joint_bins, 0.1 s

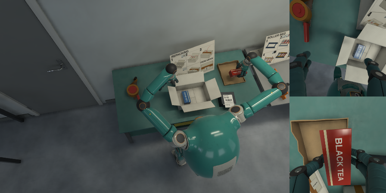R joints 79 115 -58 97 110 -83 -160, 416 -534 139, 2 0 -100, -97 22 -1, 50, tips 0 -34 145, 12 33 146, -12 33 147. L joints 126 57 -58 93 -70 114 -19, 476 117 297, 0 0 -100, 0 -100 0, 126, tips 0 75 145, 12 -74 147, -12 -74 147. Torso joints 390. Base. Camera -67 490 1595, 37 -12 -92, -38 -93 -3

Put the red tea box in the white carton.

139 127 132 133 128 116 143 71 128 128 128 128 128 128 128 128 128 128 128 128 128 128 128 128 255 128 128 128 128 128 128 128 128 128 128 128 128 128
